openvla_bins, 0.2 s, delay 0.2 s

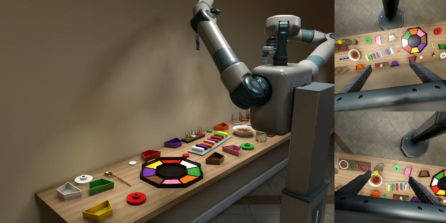R 647 -244 1909, 1 97 25, -71 18 -67, 128. L 228 -376 1772, 1 97 25, -71 19 -67, 128. Base. Camera 764, -1 -97 -26

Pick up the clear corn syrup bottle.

129 128 128 128 128 128 255 129 128 128 128 128 128 255 122 91 129
